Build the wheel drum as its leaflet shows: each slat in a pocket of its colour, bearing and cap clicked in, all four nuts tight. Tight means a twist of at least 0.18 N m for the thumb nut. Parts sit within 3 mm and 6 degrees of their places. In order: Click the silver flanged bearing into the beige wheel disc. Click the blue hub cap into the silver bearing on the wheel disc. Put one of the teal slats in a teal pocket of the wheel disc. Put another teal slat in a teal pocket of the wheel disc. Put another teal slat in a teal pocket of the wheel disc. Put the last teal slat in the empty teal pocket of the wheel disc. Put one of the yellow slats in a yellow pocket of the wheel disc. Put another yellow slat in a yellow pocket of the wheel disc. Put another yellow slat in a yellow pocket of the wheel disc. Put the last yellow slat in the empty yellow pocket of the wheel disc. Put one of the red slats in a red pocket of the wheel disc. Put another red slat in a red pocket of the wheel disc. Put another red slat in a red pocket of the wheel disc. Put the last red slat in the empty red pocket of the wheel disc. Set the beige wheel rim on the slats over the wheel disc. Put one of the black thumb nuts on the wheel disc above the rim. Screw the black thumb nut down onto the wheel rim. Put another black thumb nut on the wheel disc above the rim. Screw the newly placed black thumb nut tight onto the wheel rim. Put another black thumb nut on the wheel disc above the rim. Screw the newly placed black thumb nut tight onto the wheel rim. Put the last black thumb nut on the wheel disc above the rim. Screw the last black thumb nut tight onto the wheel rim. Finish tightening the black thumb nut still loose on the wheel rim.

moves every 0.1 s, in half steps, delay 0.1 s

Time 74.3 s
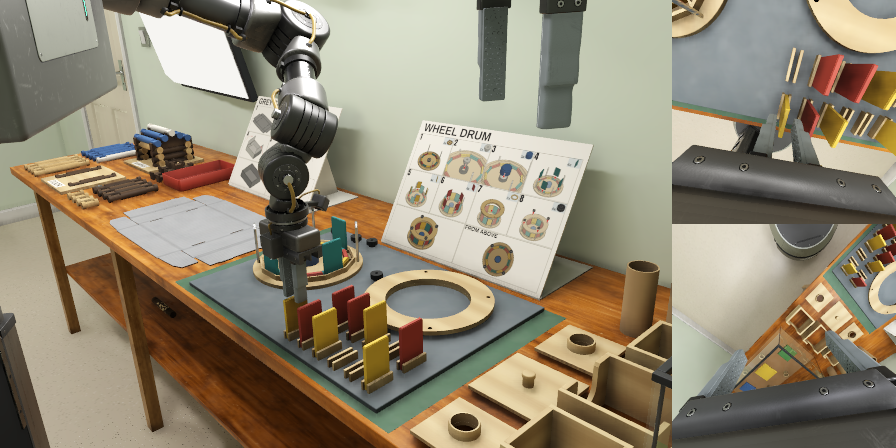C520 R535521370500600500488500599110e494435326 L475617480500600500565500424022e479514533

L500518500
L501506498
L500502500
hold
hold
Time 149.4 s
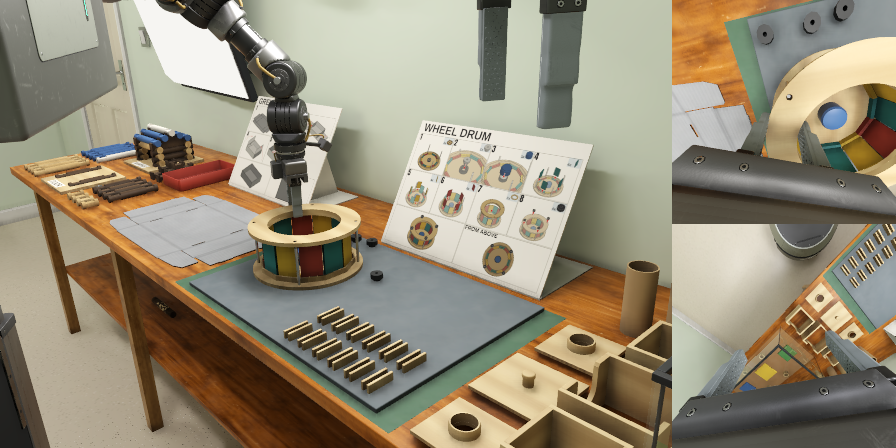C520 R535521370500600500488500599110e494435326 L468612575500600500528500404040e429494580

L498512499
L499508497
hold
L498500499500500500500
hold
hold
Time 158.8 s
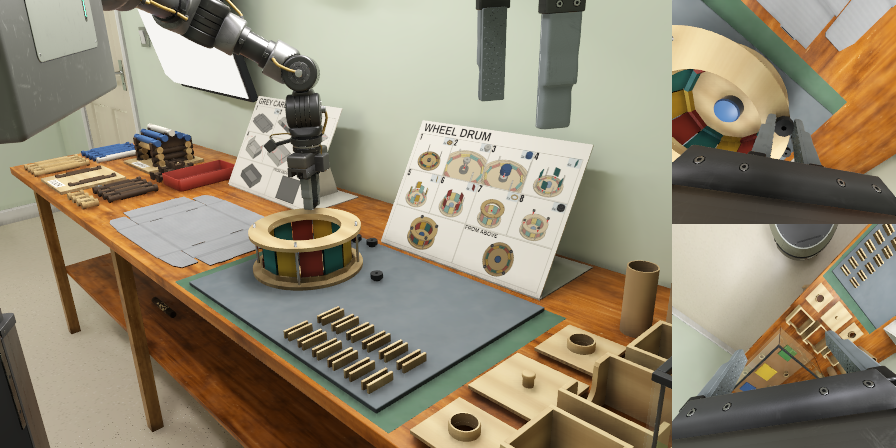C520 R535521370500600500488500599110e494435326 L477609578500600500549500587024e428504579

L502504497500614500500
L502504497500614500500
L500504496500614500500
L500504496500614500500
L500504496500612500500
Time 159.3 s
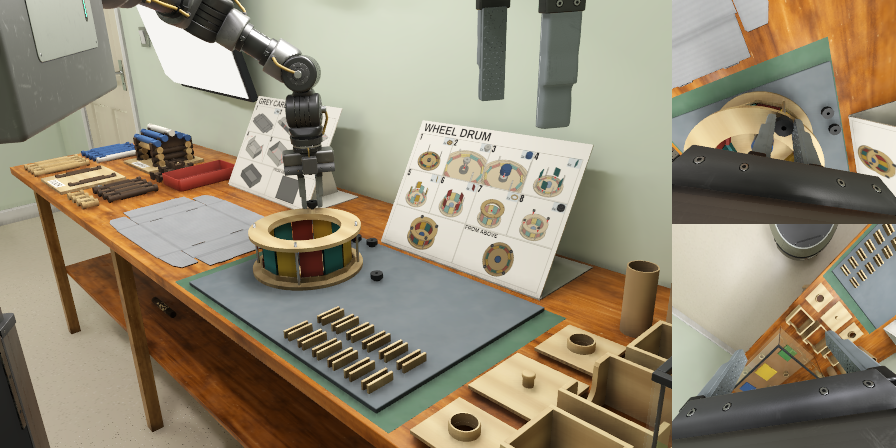C520 R535521370500600500488500599110e494435326 L477609579500600500600500503024e430501579

L499504497500612500500e514490499
L499504497500612500500
L499504497500612500500
L499504497500612500500
L499504497500614500500
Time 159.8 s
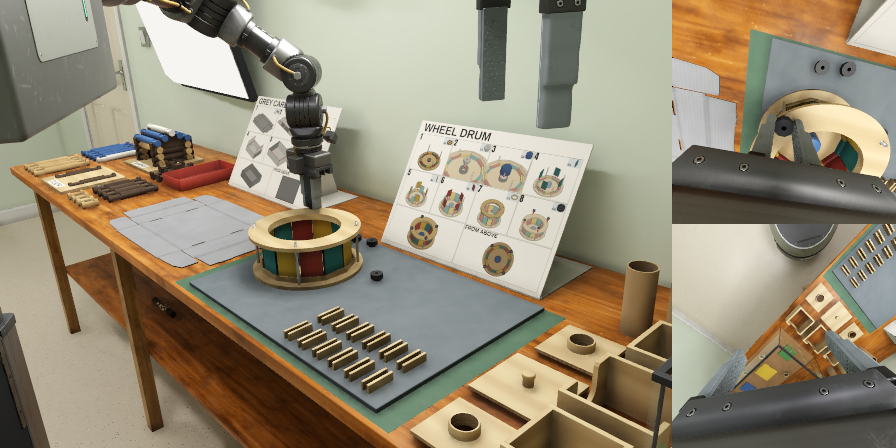C520 R535521370500600500488500599110e494435326 L478609578500600500556500417024e432498579

L499504497500614500500
L499504497500614500500e513486498
L499504497500614500500
L499504497500614500500
L499504497500614500500
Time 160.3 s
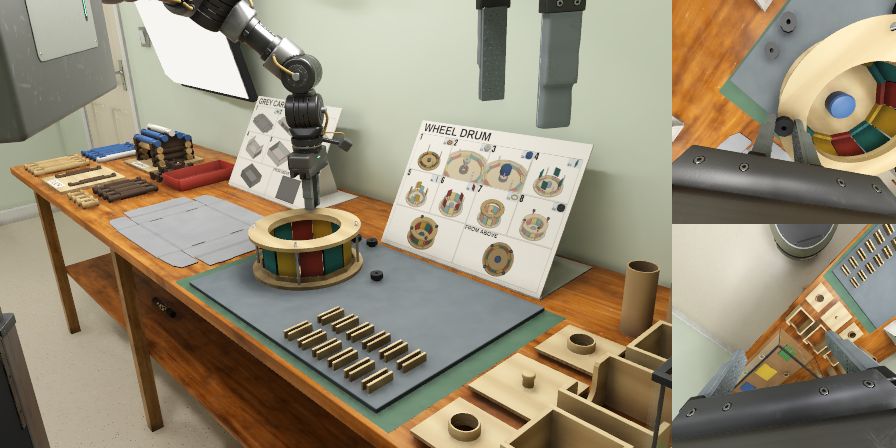C520 R535521370500600500488500599110e494435326 L478609578500600500459500409024e435495578

L499504497500614500500
L498504499500608500500
L498504499500584500500
L500504500500560500500
L500504500500548500500
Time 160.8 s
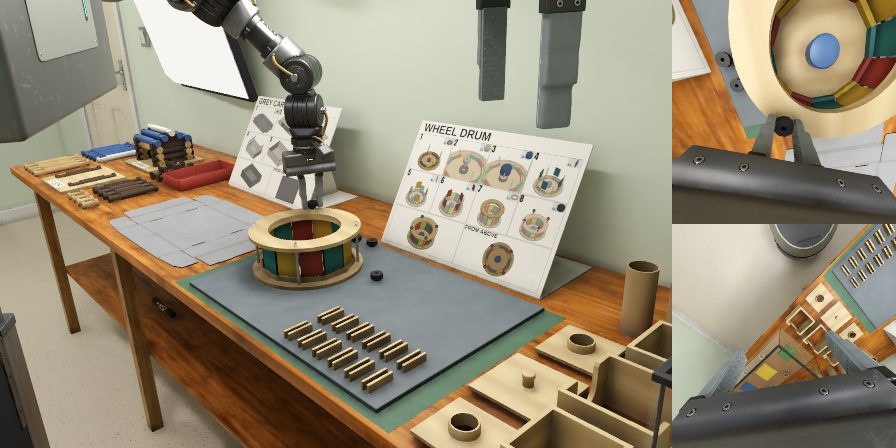C520 R535521370500600500488500599110e494435326 L477609578500600500402500479024e437493578

L501504498500546500500e514492496
L501504498500542500510e530480491
L501504498500530500500
Le515488494
hold
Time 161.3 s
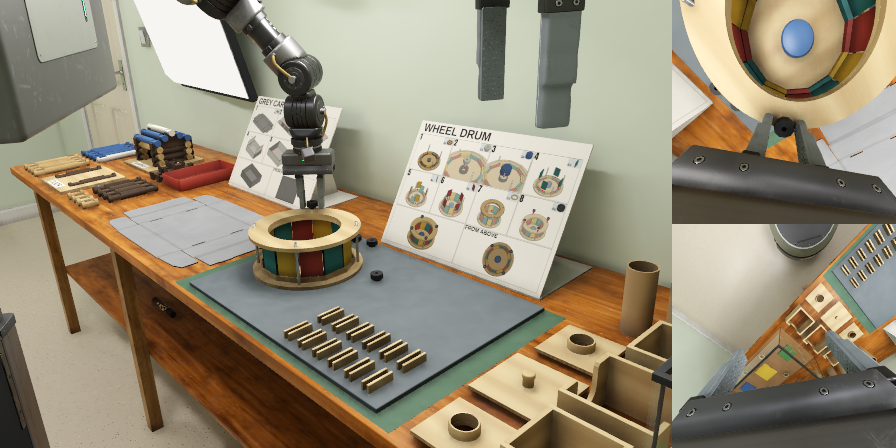C520 R535521370500600500488500599110e494435326 L478610578500600500401500516034e441490577

hold
L497494501500488500500
L497490501500470500500e484508507
L500492500500440500500e469520510
L500498500500410500500
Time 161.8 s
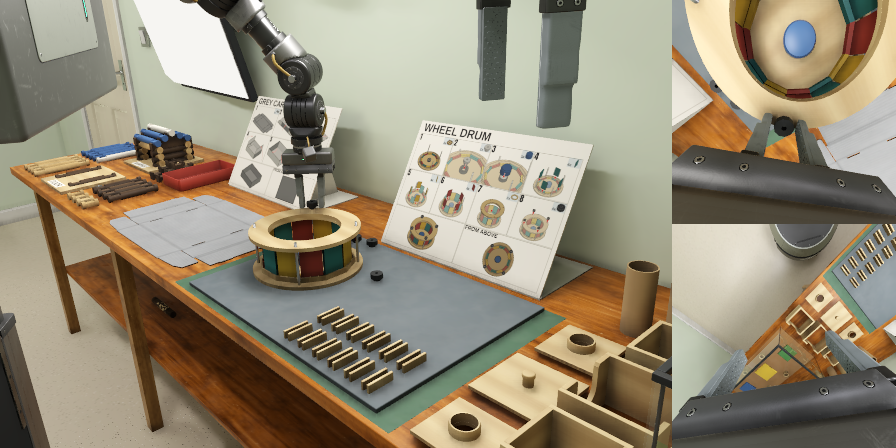C520 R535521370500600500488500599110e494435326 L478609578500600500400500507034e440489577

L499500502500394500500
L500500500500390500500
L500500500500390500500
L501500498500390500500
L498500499500388500500
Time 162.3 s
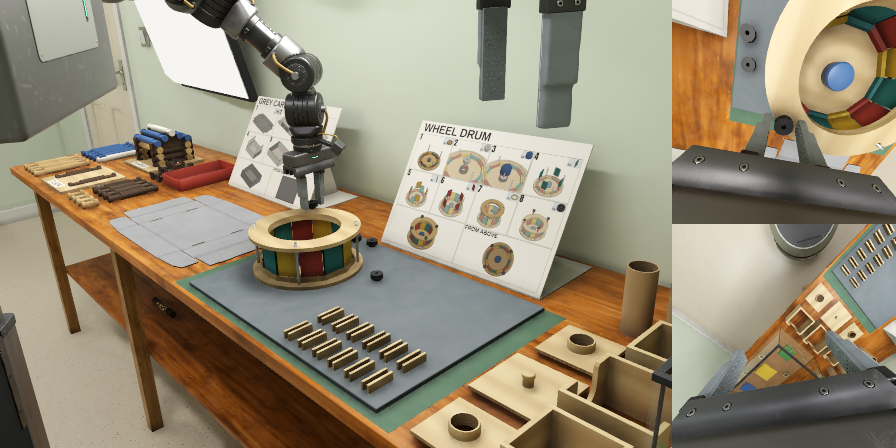C520 R535521370500600500488500599110e494435326 L478609578500600500433500426034e435494578

L500500500500390500500
L499500502500390500500
L500500500500390500500e493506501
L500498500500390500500
L501500498500390500500
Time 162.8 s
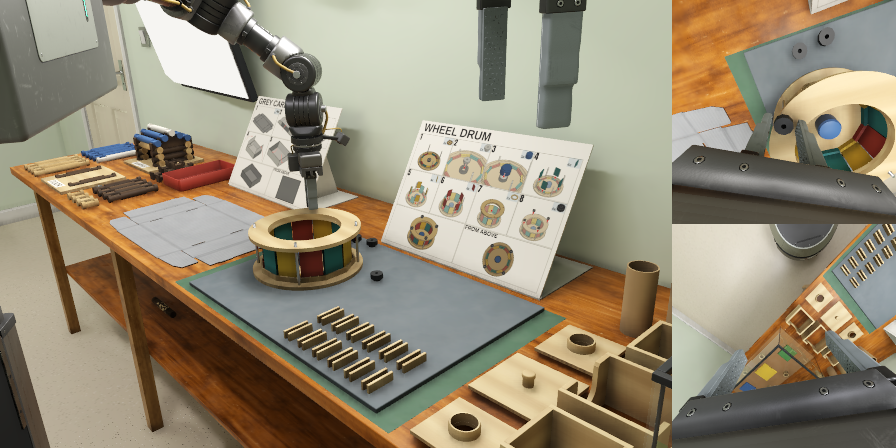C520 R535521370500600500488500599110e494435326 L477609578500600500528500404034e432497579

L500500500500388500500
L498500499500388500500
L500500500500390500500
L500500500500390500500e500504500
L500500500500390500500
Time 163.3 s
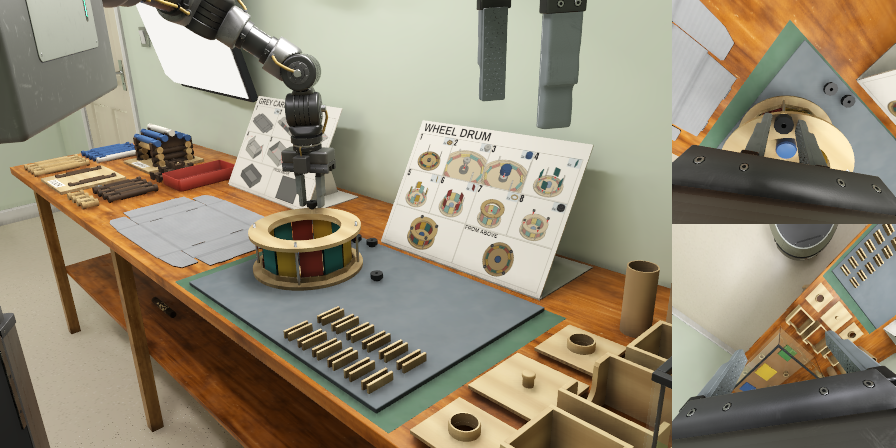C520 R535521370500600500488500599110e494435326 L477609578500600500596500473034e430500579

L501498498500390500500
L500500500500388500500
L500500500500388500500
L498500499500390500500
L500500500499390502500
